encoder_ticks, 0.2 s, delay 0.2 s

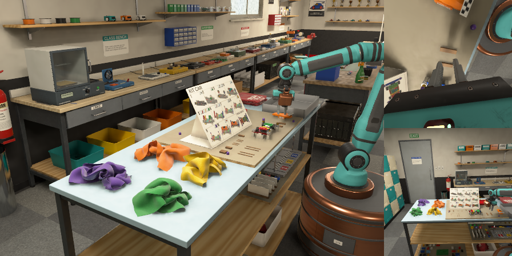R joints 15 -17 123 0 73 -90, 462 -105 86, 1 1 -100, -97 25 -1, 25. Base. Camera 1181 1577 618, -12 -93 -33, -99 13 0
2218,1860,3449,2054,2879,1020,25,0,0,2048

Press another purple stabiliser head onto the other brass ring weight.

2312,1787,3528,2046,2877,664,25,0,0,2048
